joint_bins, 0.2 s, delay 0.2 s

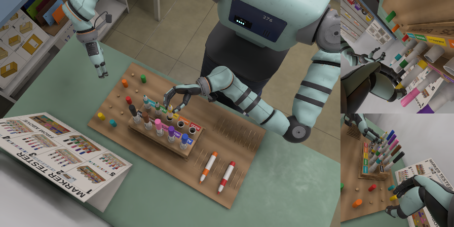R joints 45 89 -22 99 129 -77 -3, 514 -364 180, 0 0 -100, 69 72 0, 30, tips 13 18 105, 18 61 106, 4 61 105. L joints 66 26 -69 118 -2 -74 11, 506 -90 159, 100 1 -5, -2 100 -1, 14, tips 13 -27 104, 18 -53 105, 4 -53 105. Torso joints 187. Base. Camera 747 77 922, -28 -20 -94, -54 84 -2

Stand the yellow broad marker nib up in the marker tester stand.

128 128 128 128 128 128 128 96 128 128 128 128 128 128 128 128 128 128 128 128 128 128 128 128 1 128 128 128 128 128 128 128 128 128 128 128 128 128
